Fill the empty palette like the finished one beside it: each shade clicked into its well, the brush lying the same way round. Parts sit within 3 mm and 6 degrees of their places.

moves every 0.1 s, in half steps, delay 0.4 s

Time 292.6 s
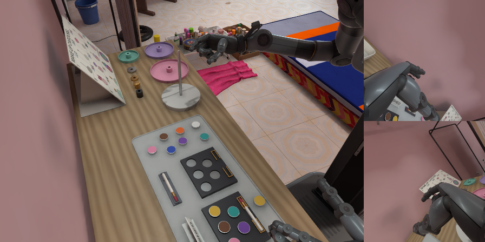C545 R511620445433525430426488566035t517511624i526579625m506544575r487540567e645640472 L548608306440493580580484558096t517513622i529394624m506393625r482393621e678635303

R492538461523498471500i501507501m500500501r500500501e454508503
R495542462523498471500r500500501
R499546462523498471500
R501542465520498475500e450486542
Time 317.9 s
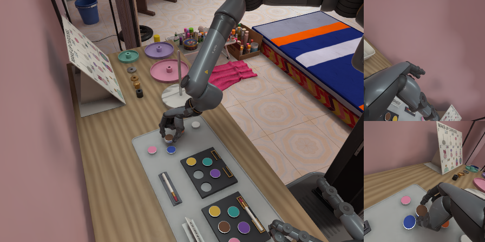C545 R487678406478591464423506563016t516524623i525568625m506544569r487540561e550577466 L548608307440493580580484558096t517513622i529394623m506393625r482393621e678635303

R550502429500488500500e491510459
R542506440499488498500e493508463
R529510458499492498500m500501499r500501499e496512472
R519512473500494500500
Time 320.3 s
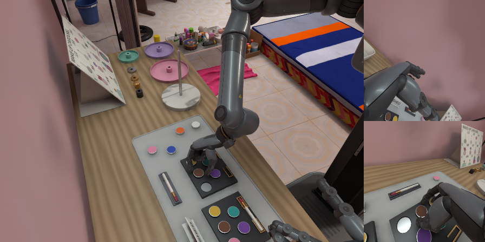C545 R511680375490591459414513549024t516519623i526574625m506545564r486542557e547581453 L548608307440493580580484558096t517513622i529394624m506393625r482393621e678635303

R505528497r500499504
R503534501
R504546500m500500501
R504546500i500504501
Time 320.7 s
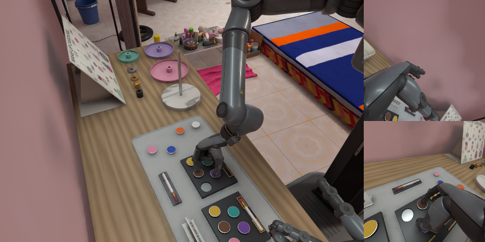C545 R515680374494590457415518549024t516519623i526574625m506543572r487541563e547581453 L548608307440493580580484558096t517513622i529394624m506393625r482393621e678635303

hold
R509542500501498490500i501507502
R510540497i501509503 L493504495
R510536497i501510503
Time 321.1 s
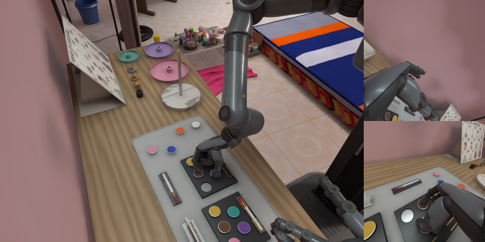C545 R514681374490590457414515550022t516518623i526570623m506544574r487541566e547583452 L549607307440493580580485558096t517513622i529394624m506393625r482393621e678635303

R510510497i501511503
R503484501t500497500i501514503
R475472516502502495500i501511502r500500501 L490502499
R450466533500504500500i500503500 L497498502
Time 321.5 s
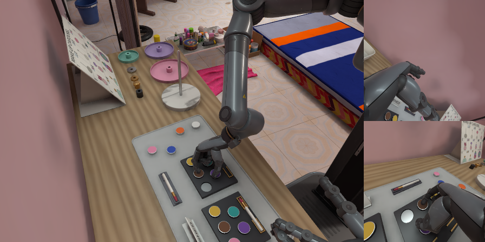C545 R514681374490590457414515550022t516518623i526570623m506544575r487541566e547583452 L549608307440493580580485558096t517513622i529394623m506393625r482393621e679635303

R430474551502506503500i500495499
R417484560503508505500i499494499 L502498503
R409494562501508506500
R408498561501506506500
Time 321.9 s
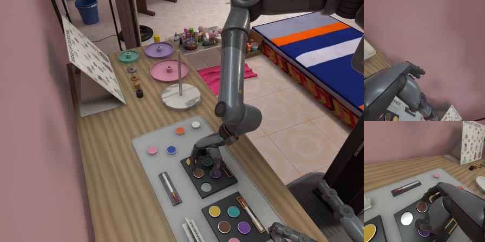C545 R510677376492590458415516550032t516516623i527584626m506544575r487541567e547579455 L547608306440493580580484559096t517513622i529394623m506393625r482393621e678635303

R408500561503506505500
R412500556503506505500e500502500 L503500501
R423502550501506506500e499506494
R434504541501506506500
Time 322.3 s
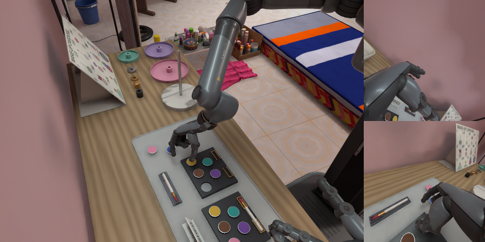C545 R491675389486590460417512555029t516515623i526578625m506544575r487541567e548577461 L548608307440493580580484558096t517513622i529394624m506393625r482393621e678635303

R451508532
R470512521502504503500
R485508511
R497506502
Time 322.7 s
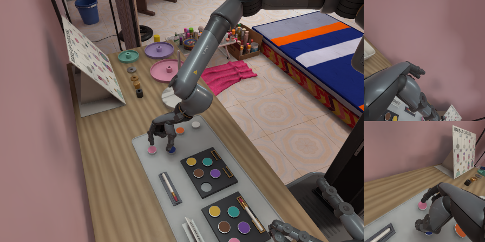C545 R473675400481590461420508559029t516515623i526578625m506544575r487541567e548579460 L548608307440493580580484558096t517513622i529394624m506393625r482393621e678635303

hold
hold
L500500500
hold
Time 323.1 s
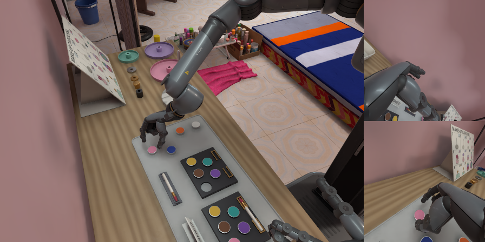C545 R469677403479590462420507560029t516515623i526578625m506544575r487541567e548581459 L548608307440493580580484558096t517513622i529394624m506393625r482393621e678635303

R500502500
R497516499
R497532499
R499538498
R500532500t501502500i500496499
R502522499t500508500i499491499
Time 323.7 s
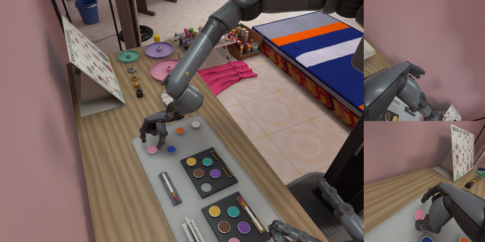C545 R469677403479590462420507560029t516515623i526578625m506544575r487541567e548582458 L548608307440493580580484558096t517513622i529394623m506393625r482393621e678635303

R500512500t501511500i499488500
Rt500504500i500496500
Rt501503500i500497500m500500499r500500499
R500502500t501506499i500494498m500500497r500500497
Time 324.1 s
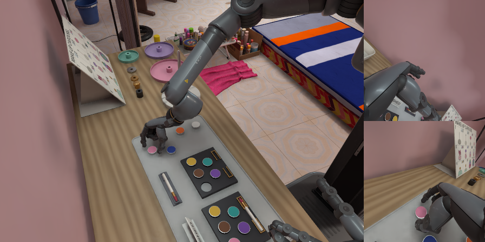C545 R468685403479590463420507560025t517517623i526574625m506544575r487541567e548586455 L548608307440493580580484558096t517513622i529394623m506393625r482393621e678635303

R500500500t501504499i500496499
R502490499t500503499i500498499m500500497r500500497
R508478493m500500497r500500497
R525470479500498500500t500504500i500496500m500500497r500500497
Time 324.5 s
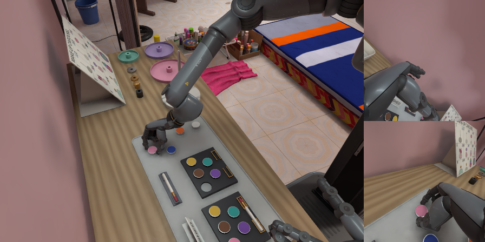C545 R468686402479590462420507560018t517522623i526569625m506544574r487541566e548587455 L548608307440493580580484558096t517513622i529394624m506393625r482393621e678635303

R541468463500494500500m500500497
R557474450500492500500
R565480441500490500500t501505499i500495499r500501499
R572486437500490500500t501507499i499494498
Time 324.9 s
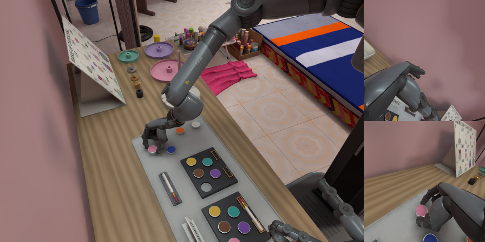C545 R470683401479590462420507560017t516523623i526569624m506544570r487541562e548584456 L548608307440493580580484558096t517513622i529394623m506393625r482393621e678635303

R573488434500490500500t501505499i500495499m500501499r500501499
R574492436500490500500
R572496437500490500500e494496473
R572498437499488498500
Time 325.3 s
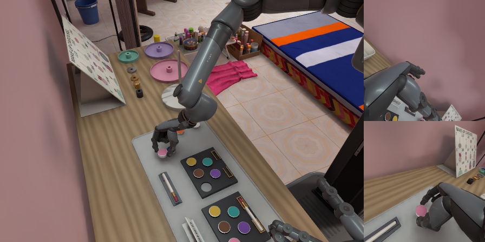C545 R483678391481590461417506555017t516523623i525568625m506544568r487541561e547580457 L548608307440493580580484558096t517513622i529394623m506393625r482393621e678635303

R571500435499488498500
R563502444500490500500
R553506455500492500500
R537510468500492500500
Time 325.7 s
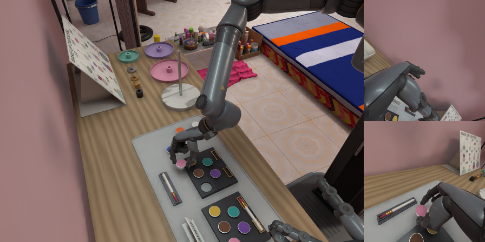C545 R499676377484590460413506549017t516523623i525568625m506545567r487542560e546579452 L548608307440493580580484558096t517513622i529394623m506393625r482393621e678635303

R522512478
R511510491
R503506498
hold
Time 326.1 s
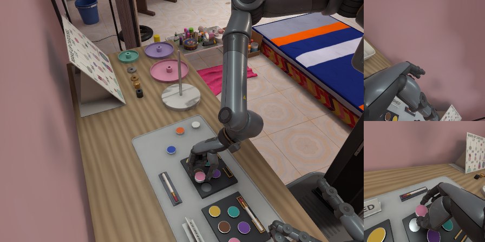C545 R512677366487590459410507542017t516523623i525568625m506545567r487542560e546581446 L548608307440493580580484558096t517513622i529394623m506393625r482393621e678635303

hold
R500500500
hold
R500502500
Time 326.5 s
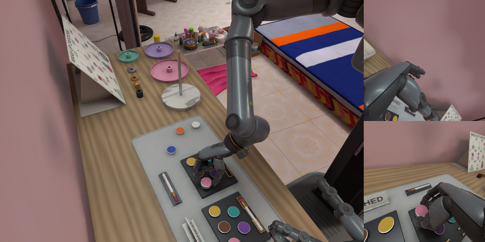C545 R514679364488590459409506541017t516523623i525568625m506545567r487542560e546583445 L548608307440493580580484558096t517513622i529394623m506393625r482393621e678635303

R501510502
R502516503
R501518502
R501514502t501504500i499496499m500500501
R500510500t501501500i500499500m500500501
R500506500t500499500i500501500m500500499
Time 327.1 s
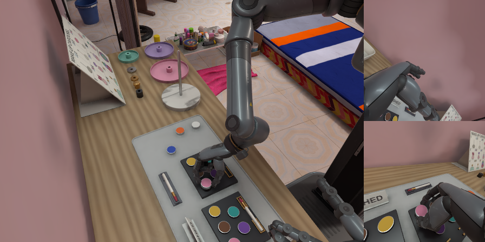C545 R514681364488590459409506541017t516523623i525568625m506545567r487542560e546584445 L548608307440493580580484558096t517513622i529394623m506393625r482393621e678635303

Rt500499500i500502500m500500499
R502500499499498498500t499498500i500502500
R502490499497498495500t499497500i500502500
R503478498497500490500t500494500i501505500m500500502r500500501
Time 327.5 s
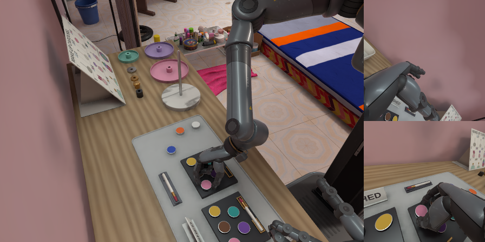C545 R514683365488590459409506541018t517523624i526569625m506545567r487542560e547585444 L548608307440493580580484558096t517513622i529394623m506393625r482393621e678635303

R514474497498500488500t500497500i500504500m500499505r500499504
R528480493496500484500t501498500m500500505r500499505
R530494492498500488500m500500505r500499505
R524506494m500500504
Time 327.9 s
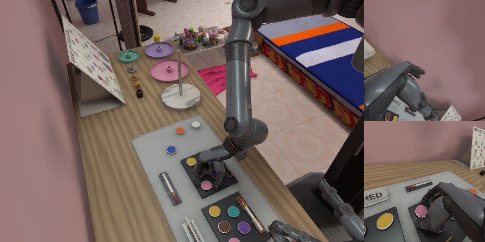C545 R515681364492590457409511540022t516520624i526572625m506545567r487542560e546584446 L548608307440493580580484558096t517513622i529394623m506393625r482393621e678635303

R515520494499500498500
R506530499
R501534502
R504544503
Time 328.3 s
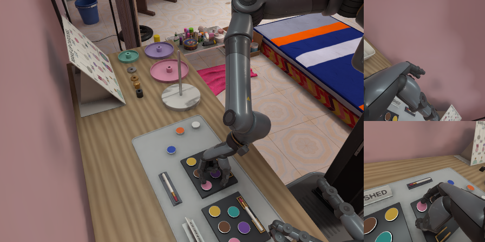C545 R521679363499590456410518540025t517518623i526575625m506544573r487541566e546582447 L548608307440493580580484558096t517513622i529394624m506393625r482393621e678635303

R505544502r500500501
R509538500i500505501
R509510500i501507502
R509478500i501507502
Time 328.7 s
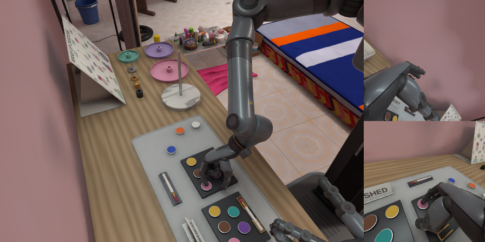C545 R520681363496589455410516540023t517518623i526571624m506544575r487541566e547585446 L549608307440493580580485558096t517513622i529394624m506393625r482393621e678635303

R503454501i500505502
R498438501i500501500
R504460503i500498500
R502486499
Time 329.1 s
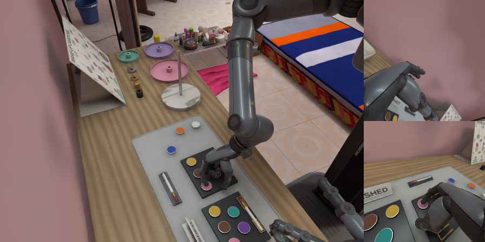C545 R521680363498590456410518540026t517518624i526576625m506544575r487541567e546583447 L548609307440493580580484558096t517513622i529394624m506393625r482393621e679635303

R499500498i500498500
hold
hold
hold
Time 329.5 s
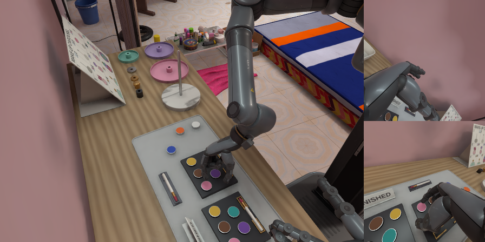C545 R522671363499590456410519540026t517518623i526576625m506544575r487541567e546578449 L548608307440493580580484558096t517513622i529394623m506393625r482393621e678635303

hold
R499500503
R499500503
hold
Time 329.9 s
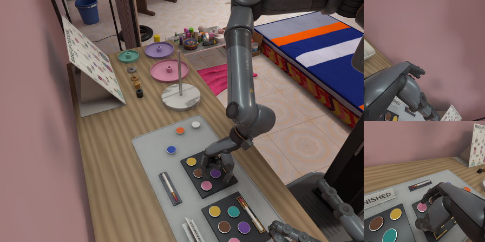C545 R521671363499590456410519540025t517518623i526575625m506544575r487541567e546578449 L548608307440493580580484558096t517513622i529394624m506393625r482393621e678635303

hold
hold
Rt500497501i500504501
Rt500488501i502514501
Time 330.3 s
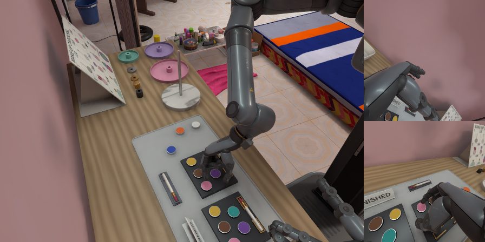C545 R521671363499590456410519540025t517518623i526575625m506544575r487541567e546578450 L548608307440493580580484558096t517513622i529394624m506393625r482393621e678635303

Rt500477500i502524500
Rt500474498i502525498
Rt500481497
hold
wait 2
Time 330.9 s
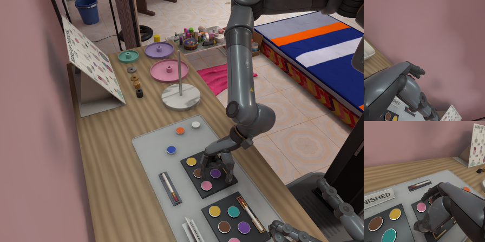C545 R521671363499590456410519540051t517502625i528595627m506544575r487541567e546578450 L548608307440493580580484558096t517513622i529394623m506393625r482393621e678635303

hold
hold
hold
hold
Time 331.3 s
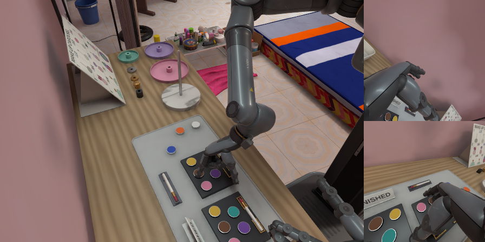C545 R521671363499590456410519540069t517488622i529603625m506544575r487541567e546578449 L548608307440493580580484558096t517513622i529394624m506393625r482393621e678635303

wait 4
Ri500502499
hold
hold
R500498500503498501500t500511502i500497500
R497494499t500516501i499492500
R493492499505496502500t500517496i499491499
R487494501507492501500t500513491i499493499
R482496501510490501500t501512485i500493493
R479496500510490501500t500511488i499489486
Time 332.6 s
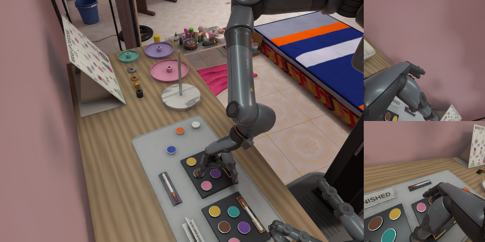C545 R521671363499590457410518539053t517500623i528594626m506544575r487541567e546578449 L548608307440493580580484558096t517513622i529394623m506393625r482393621e678635303

R477496499510492501500t500511493i499489485
R475496500510492501500t500510498i500490490
R473496501510490501500t500512499i499490496
R471498502508490502500t500510500i499490499
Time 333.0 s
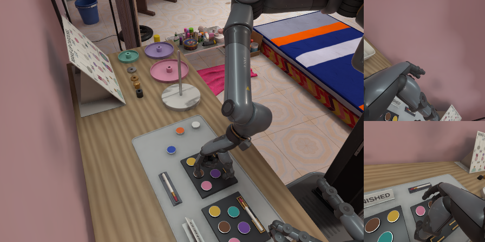C545 R517670363501593464407514534030t517516609i527581616m506544575r487541567e546576448 L548608307440493580580484558096t517513622i529394623m506393625r482393621e678635303

R471500502508490502500i499489500
R470502500510490501500t500496499i500499499r500500499
R469502501510492501500t500492500i500499500r500499500
R469502501510492501500t500498500i500497500
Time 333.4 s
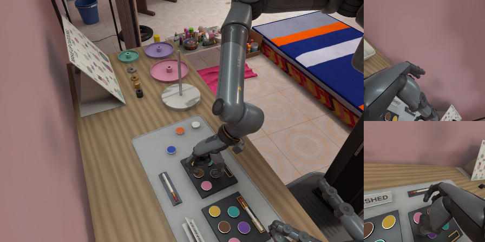C545 R512670363502595469405511529013t517527608i526570609m506544575r487541567e546576446 L548608307440493580580484558096t517513622i529394623m506393625r482393621e678635303

R467502502511490503500
R467502502510490501500t500504500
R467502502510490501500t500504500r500501500
R469502501508492502500t500501499i500498499r500501499
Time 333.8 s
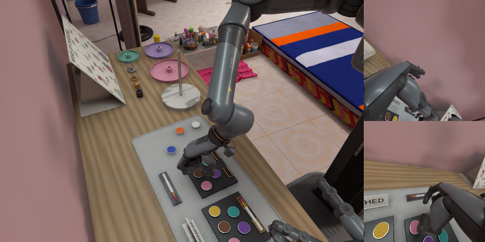C545 R504670364503597478403508522013t517525608i526564609m506544575r487540567e545576444 L548608307440493580580484558096t517513622i529394623m506393625r482393621e678635303

R469504501508492502500t500501500i500499500r500501500
R468506500510490501500t500499500i500499500
R469508501511490503500t500502499i500498499m500500499r500500499
R469510501511492503500t500499500i500501500m500500501r500499500
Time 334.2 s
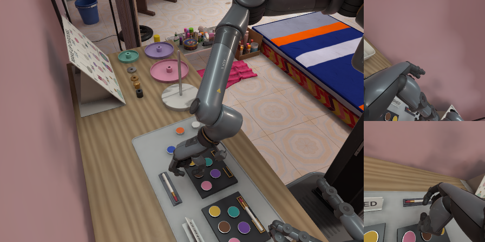C545 R497671364503599485401505516008t517529607i525562609m506544575r487541566e545577441 L548608307440493580580484558096t517513622i529394624m506393625r482393621e678635303

R470512500510492501500t500502500
R473512501508490502500m500500501
R476516502508490502500
R476522502510492501500
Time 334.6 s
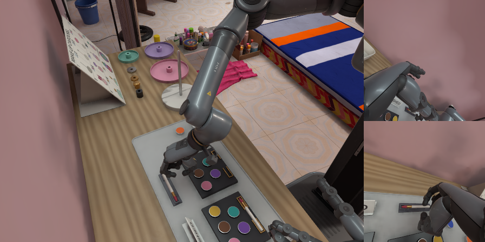C545 R491673365502600492401503510007t517529607i525560608m506544574r487540566e546579437 L548608307440493580580484558096t517513622i529394624m506393625r482393621e678635303

R482524501507494501500
R488524500504496503500
R496520500501498502500
R500514500
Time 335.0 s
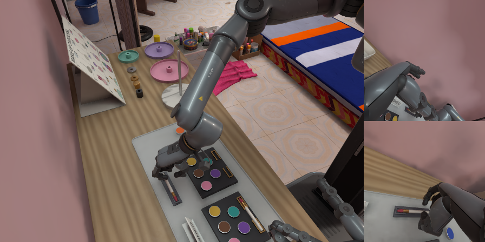C545 R485677365502600500400502503006t517530607i525562609m506544575r487540567e547582433 L548608307440493580580484558096t517513622i529394624m506393625r482393621e678635303

hold
R500502500
hold
hold
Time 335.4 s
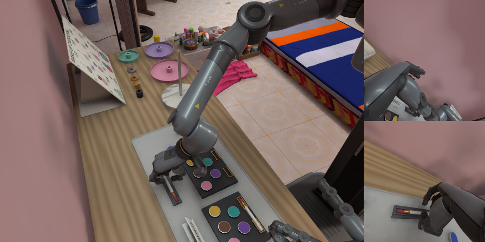C545 R484681365501600500400501501006t517530607i525562609m506544575r487540567e547586430 L548608307440493580580484558096t517513622i529394623m506393625r482393621e678635303

hold
R500516500
R501530497
R501532497
R500526500
R500520500
